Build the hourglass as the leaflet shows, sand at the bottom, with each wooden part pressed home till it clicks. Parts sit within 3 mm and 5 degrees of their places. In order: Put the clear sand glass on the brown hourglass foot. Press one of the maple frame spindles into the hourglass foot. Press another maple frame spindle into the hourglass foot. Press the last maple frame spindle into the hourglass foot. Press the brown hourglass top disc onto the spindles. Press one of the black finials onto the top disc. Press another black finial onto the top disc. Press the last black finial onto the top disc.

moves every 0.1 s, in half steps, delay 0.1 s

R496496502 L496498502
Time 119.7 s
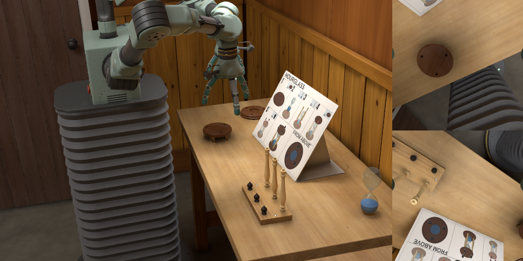C526 R518652622500600500476500597142t500418647i571541647m429541647e465574578 L521658701500600500524500403142t500582647i571459647m429459647e491604765

B500497495
B501488482
R497498499 B503475464
B504463447
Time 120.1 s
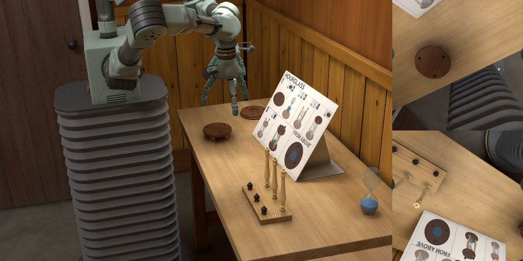C526 R515651615500600499481501598142t500418647i571541647m429541647e461574572 L522658694500600499519499402142t500582647i571459647m429459647e496604757

B504456435
B503452430
B503452431
B503457438
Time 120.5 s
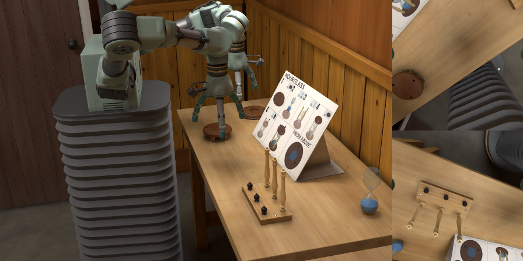C526 R505652574500600501500499600142t500418647i571541647m429541647e442574546 L526658651500600501500501400142t500582647i571459647m429459647e511604721

B503466449
B502478466
B501490483
B503493488
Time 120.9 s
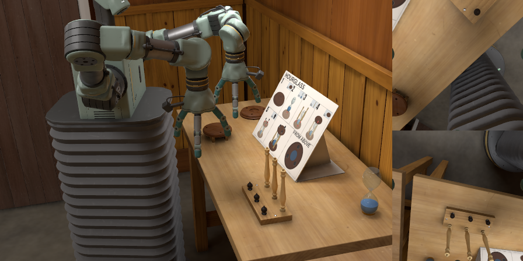C526 R494652555500600501510499599142t500418647i571541647m429541647e430573534 L524658629500600501490501401142t500582647i571459647m429459647e517604702

B507486477
B512475459
B516465443
B519458433
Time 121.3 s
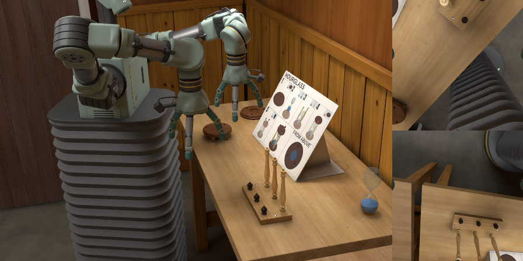C526 R487651542500600499520501598142t500418647i571541647m429541647e421574523 L524658613500600499480499402142t500582647i571459647m429459647e524604681

B520455429
B519457431
B517463438
B513471451
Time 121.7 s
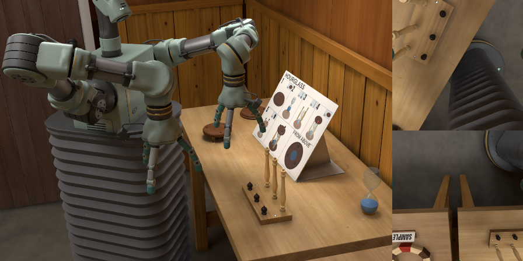C526 R468652508500600501539499592142t500418647i571541647m429541647e399574507 L517658571500600501461501408142t500582647i571459647m429459647e531603642

B509481467
L501496511 B504491484
B505494487
B511490477
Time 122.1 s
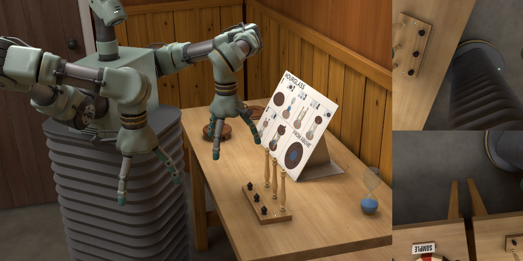C526 R459651501500600500545500589142t500418647i571541647m429541647e392573503 L513658560500600500455500411142t500582647i571459647m429459647e532603629

B521481458
B528473443
B532467433
B533465429
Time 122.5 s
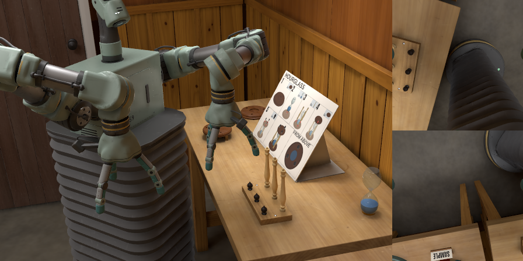C526 R446652484500600500557500582142t500418647i571541647m429541647e379574494 L508658534500600500443500418142t500582647i571459647m429459647e535604598

B532467431
B528472439
B521478452
B514486469
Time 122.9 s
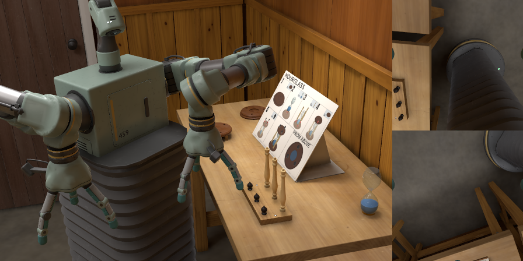C526 R425652465500600501571499571142t500418647i571541647m429541647e360573489 L494658504500600501429501429142t500582647i571459647m429459647e534603564

B506494487
hold
hold
hold
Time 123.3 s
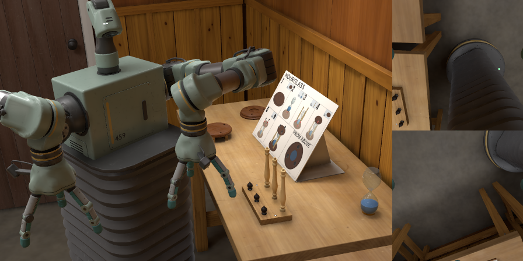C526 R422651464500600500572500569142t500418647i571541647m429541647e358573488 L493657502500600500428500431142t500582647i571459647m429459647e533603560

hold
hold
hold
hold
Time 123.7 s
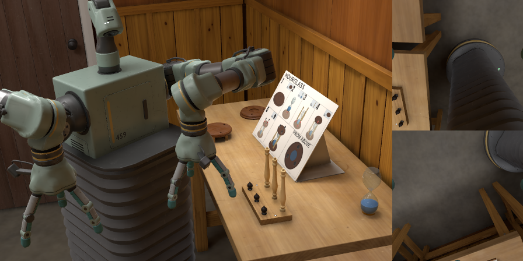C526 R422652463500600501572499569142t500418647i571541647m429541647e358574488 L492658501500600500428500431142t500582647i571459647m429459647e532604559

hold
hold
hold
hold
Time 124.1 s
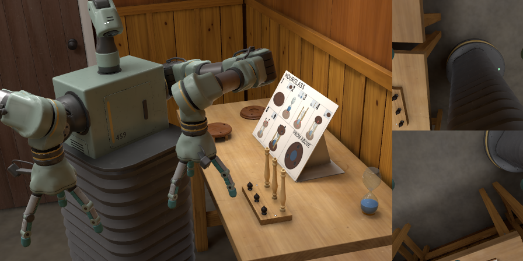C526 R422651464500600500572500569142t500418647i571541647m429541647e358573488 L493658501500600500428500431142t500582647i571459647m429459647e533604559

hold
hold
L510500511t500495500i495503500m505503500
L525504519500498500500t500488500i489506500m511506500
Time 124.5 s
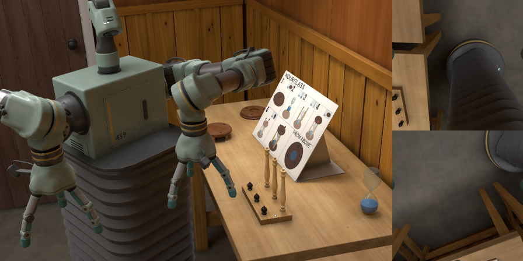C526 R422652463500600500572500569142t500418647i571541647m429541647e358574488 L493658501500600500428500431142t500581647i570460647m430460647e533604559

L551508534500494500500t500488500i490506500m510506500
L577514548500490500500t500491500i491505500m509505500
L603516564500488500500t500494500i490506500m510506500
L619518574500486500500t500495500i490506500m510506500
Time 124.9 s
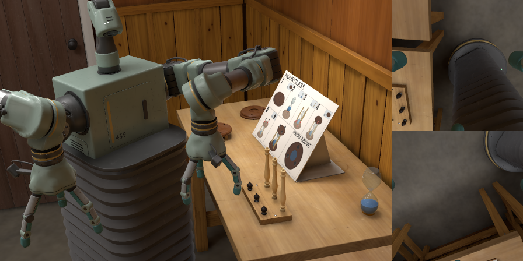C526 R422652464500600500572500569142t500418647i571541647m429541647e358573488 L502660507500600500431500428116t500567647i557467647m443467647e540605566

L628516578500486500500t500495500i491505500m509505500
L630514582500486500500t500493500i490505500m510505500
L630512582500486500500t500492500i490506500m510506500
L631510584500484500500t500492500i490506500m510506500
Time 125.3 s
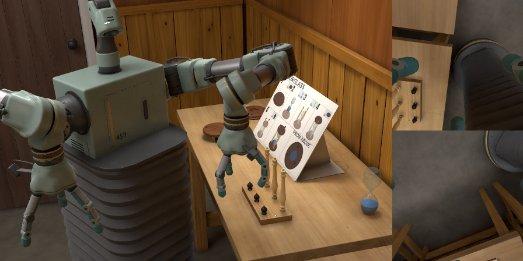C526 R422652464500600500572500569142t500418647i571541647m429541647e358574488 L522662518500600500436500423093t500559647i545474647m455474647e552607582

L632510583500484500500t500492500i496502500m504502500e551520604
L632510583500484500500t500492500i496502500m504502500e544518603
L632510583500484500500t500491500
L632510583500484500500t500501500
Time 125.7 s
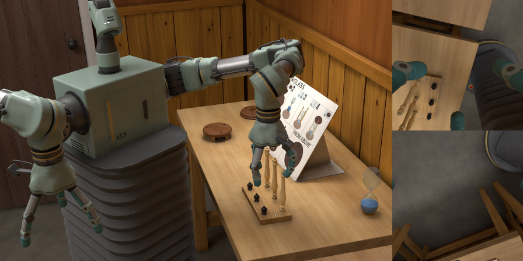C526 R422652464500600500572500569142t500418647i571541647m429541647e358574488 L542664530499600500443500418077t500549647i539477647m461477647e559609598

L631510584500486500500t500493498i488508497m513508497
L631510584502486499500t500496500i500501500m500501500
L631512584501486497500t500491499i492505498m508505498
L631512584501484497500t500499501i505496501m494497501
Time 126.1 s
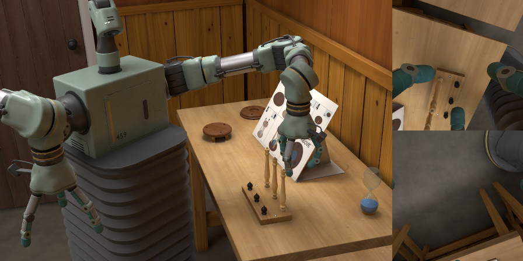C526 R422652464500600500572500569142t500418647i571541647m429541647e358574488 L562666542499600500449500414064t500543646i534481646m467481646e563610613

L631514584499484498500t500501500
L631516584500484500500m494496501
L629518584500486500500i503499500
L628522583500486500500m499499500
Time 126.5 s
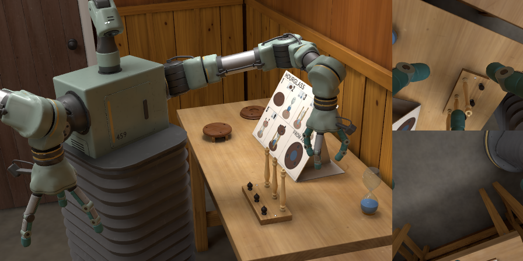C526 R422652464500600500572500569142t500418647i571541647m429541647e358574488 L582669554499600500456500410071t500544646i537478647m462478647e564612623

L628526583499486498500i501500500
L628530583501484497500
L625534582501484497500
L623540581502484499500
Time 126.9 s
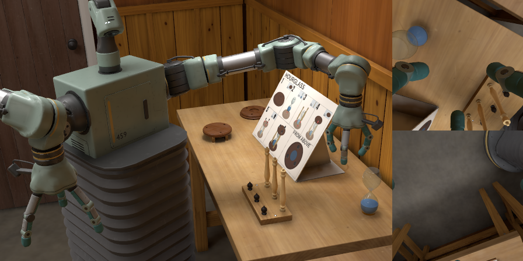C526 R422652464500600500572500569142t500418647i571541647m429541647e358574488 L602673566499600500464500407072t500544646i538478647m462478647e564615626

L614544577500486500500
L603546569499488498500
L579538554499490498500
L554530540
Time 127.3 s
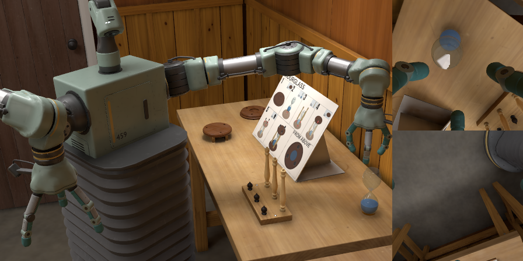C526 R422652464500600500572500569142t500418647i571541647m429541647e358574488 L618680577499600500470499405072t500544646i538478647m462478647e565620623

L531516525501496497500
hold
hold
hold
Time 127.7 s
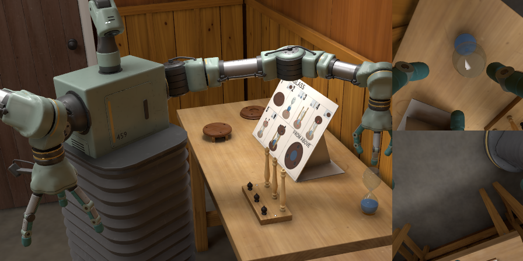C526 R422651464500600500572500569142t500418647i571541647m429541647e358574488 L623683580500600500472500404072t500544646i538478647m462478647e565621621

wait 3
L496496500
L494496501
hold
L495496503
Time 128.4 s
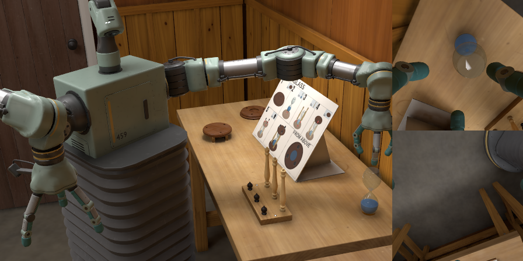C526 R422652464500600500572500569142t500418647i571541647m429541647e358574488 L622683580500600500472500404072t500544646i538478647m462478647e565621622

hold
hold
L495504494
L493516486
L492534475
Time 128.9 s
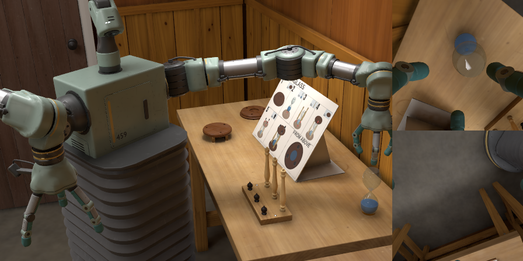C526 R422651464500600500572500569142t500418647i571541647m429541647e358574488 L622683579500600500472500404072t500544646i538478647m462478647e565622621

L492548471
L492560475
L493568486t500496500i496502500m504502500
L495562494t500495500
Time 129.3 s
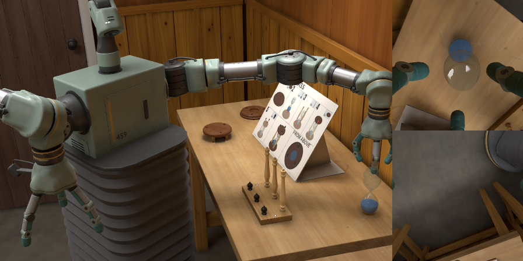C526 R422652464500600500572500569142t500418647i571541647m429541647e358574488 L621690575500600500472500404072t500544646i538478647m462478647e565626618

L496552500t500495500i496502500m504503500
L496532502t500495500i496502500m504503500
Lt500495500i496503500m504503500
Lt500495500i496503500m505502500
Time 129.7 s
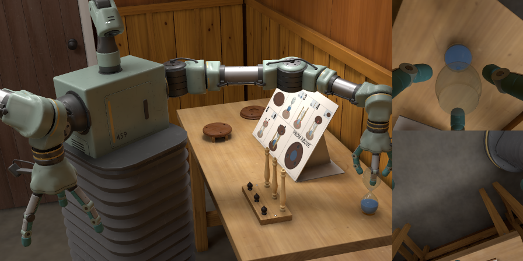C526 R422651464500600500572500569142t500418647i571541647m429541647e358574488 L621699575500600500472500404060t500538647i533481647m467481647e565630618

Lt500495500i496503500m505502500
Lt500495500i496502500m505502500
Lt500495500i496502500m504503500
Lt500501500i495502500m500501500
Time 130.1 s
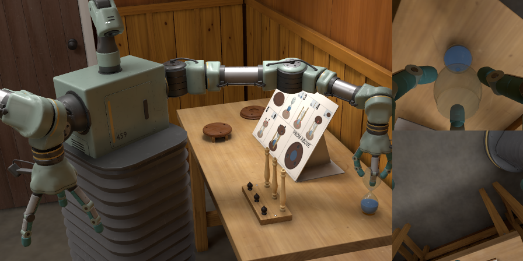C526 R422652464500600500572500569142t500418647i571541647m429541647e358574488 L621699575500600500472500404050t500532647i529484647m471483647e565630618

Lt500497499i496502499m504503499
Lt500492498i491505497m510506497
Lt500487496i487507495m516509494
Li487508495
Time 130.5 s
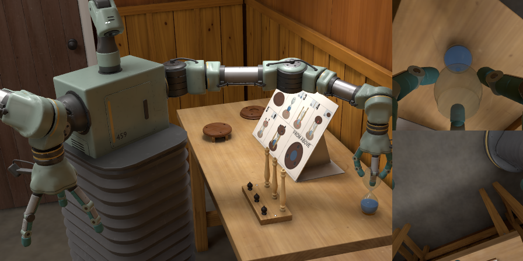C526 R422652464500600500572500569142t500418647i571541647m429541647e358574488 L621699575500600500472500404048t500532647i527484647m472483647e565630618

hold
hold
L496484502
L495472503
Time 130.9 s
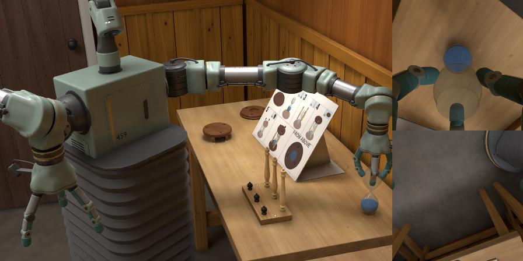C526 R422652464500600500572500569142t500418647i571541647m429541647e358574488 L621699575500600500472500404047t500531646i527485647m473483647e565630618

L480450506
L460432514
L431414524
L409400533
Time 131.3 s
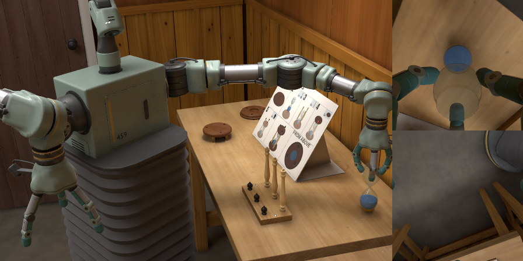C526 R423652464500600500572500569142t500418647i571541647m429541647e358574488 L618692575500600500472500404047t500531646i527485646m473484646e566625625

L391394538
L381394541
L375398542
L373400543
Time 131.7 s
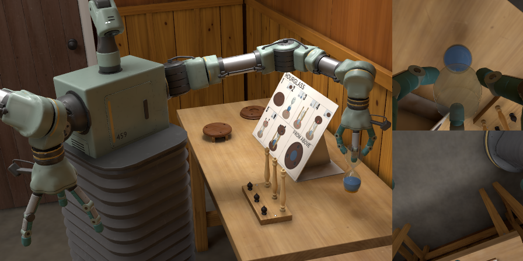C526 R422651464500600500572500569142t500418647i571541647m429541647e358574488 L603677581501600500472500404046t500531646i527485646m473484646e563617642

L377406541i486507495m513510495
L385414539
L406432532
L431450524
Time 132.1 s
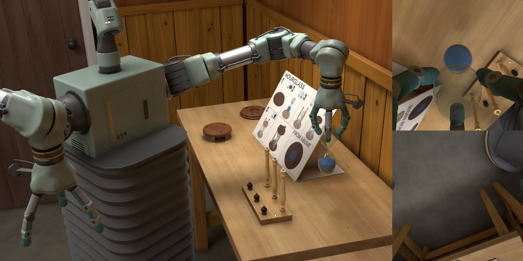C526 R422651464500600500572500569142t500418647i571541647m429541647e358574488 L585664587501600500472500404046t500531646i527485646m473484646e559613653

L460470514
L480484508
hold
hold
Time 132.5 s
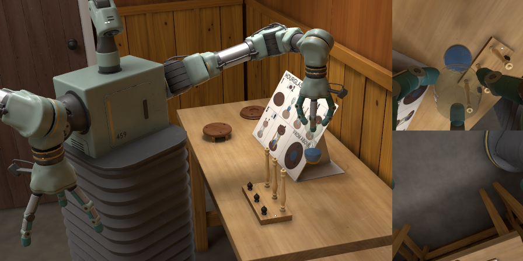C526 R422652464500600500572500569142t500418647i571541647m429541647e358574488 L579659589500600500472500404046t500531646i527485646m473484646e558612656

hold
hold
B498501505
B493506518
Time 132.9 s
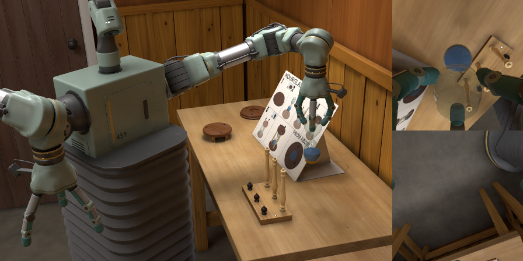C526 R423652464500600500572500569142t500418647i571541647m429541647e359574488 L579659590500600500472500404046t500531646i527485646m473484646e558612656

B485511537
B478516553
B474519563
B474520564
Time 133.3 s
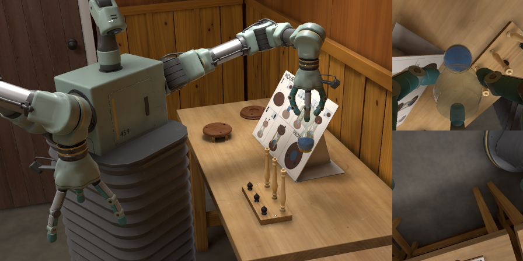C526 R438652474500600501562499578142t500418647i571541647m429541647e371574489 L576659619500600500485500401046t500531646i527485646m473484646e547612683

B477517556
B483512542
B491507523
B496505514
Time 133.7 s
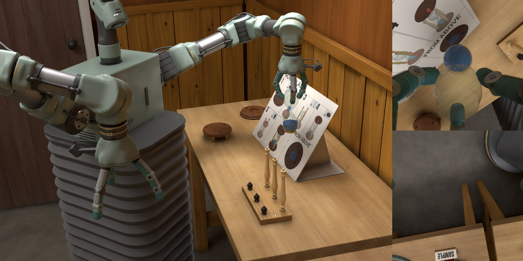C526 R452651487500600500552500586142t500418647i571541647m429541647e384574491 L571659648500600499498499400046t500531646i527485646m473484646e534612705

B495508520
B489515539
B483522555
B479526563
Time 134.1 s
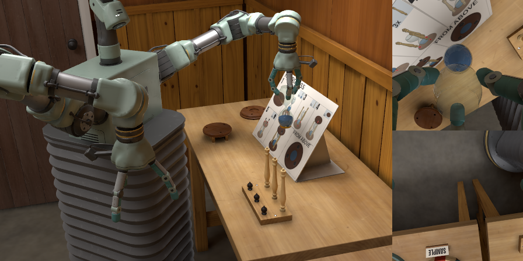C526 R464653493500600501544499590142t500418647i571541647m429541647e395574495 L567659664500600501507501400046t500531646i527485646m473484646e524612722

B479527563
B482523554
B488516538
B495507518
